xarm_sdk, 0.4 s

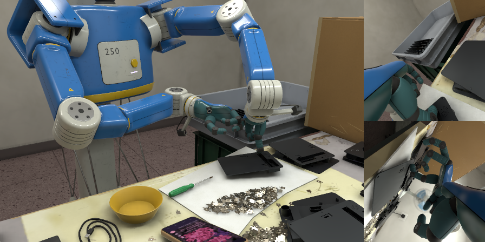R 563 25 857, 83 -53 -18, 56 82 14, 5, tips 18 32 107, 18 62 108, 6 43 74. L 562 149 776, 1 10 -99, 79 -61 -5, 33, tips 15 -11 114, 15 -84 116, 6 -34 76. Base. Camera 1022 -606 1155, -67 66 -33, 70 71 0
right.set_servo_cartesian([563.2, 24.6, 856.9, 142.3, 76.9, 108.9])
right.set_gripper_position(47)
right.move_thumb(18.1, 32.3, 106.6)
right.move_index(17.8, 61.9, 107.8)
right.move_middle(6.4, 43.4, 74.1)
left.set_servo_cartesian([561.8, 149.2, 776.4, -176.9, -5.0, 52.0])
left.set_gripper_position(296)
left.move_thumb(15.3, -10.8, 114.5)
left.move_index(15.0, -84.0, 115.7)
left.move_middle(6.0, -34.4, 75.8)
base.move(0.0, 0.0, 0.0)

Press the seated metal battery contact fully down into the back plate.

right.set_servo_cartesian([563.6, 24.6, 856.7, 142.5, 76.9, 109.1])
right.set_gripper_position(45)
right.move_thumb(18.0, 32.4, 106.7)
right.move_index(17.6, 61.5, 107.7)
right.move_middle(6.4, 43.4, 73.6)
left.set_servo_cartesian([562.0, 149.2, 775.3, -176.7, -5.0, 51.9])
left.set_gripper_position(306)
left.move_thumb(15.0, -9.2, 114.3)
left.move_index(14.8, -84.1, 115.4)
left.move_middle(5.9, -35.1, 74.9)
base.move(0.0, 0.1, 0.0)
